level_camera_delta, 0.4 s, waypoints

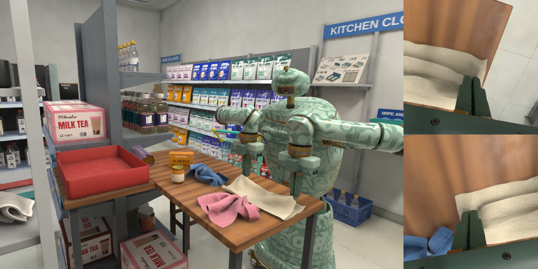R 170 319 864, -2 100 -1, 63 0 -78, 1. L 294 321 701, -1 100 -1, 61 0 -79, 2. Base. Camera 374, 0 20 98, 100 -2 0

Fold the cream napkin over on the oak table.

R501503501500500499499 L502503502501500499502 B500500500
